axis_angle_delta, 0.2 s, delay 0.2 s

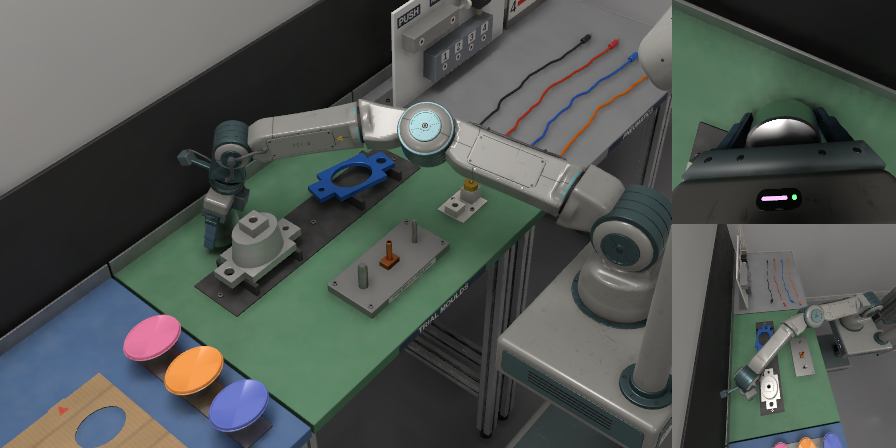R 763 321 31, 24 12 -96, 44 -90 0, 89. Base. Camera -370 1121 1307, 51 -51 -69, -74 -67 -6

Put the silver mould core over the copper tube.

position: -3.6 -5.4 6.8; rotation: 0.00 -0.03 -1.00 5.9; gripper: 7.9
base: 0.0 0.0 0.0
